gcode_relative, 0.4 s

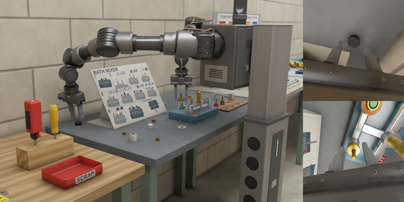R 338 52 920, 0 0 -100, -77 -64 0, 41. L 584 530 868, 2 -19 -98, 99 15 -1, 50. Base. Camera -792 1430 1304, 68 -70 -22, -71 -70 1

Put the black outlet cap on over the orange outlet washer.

T2 G91 G1 X-0.1 Y-2.1 Z-25.6
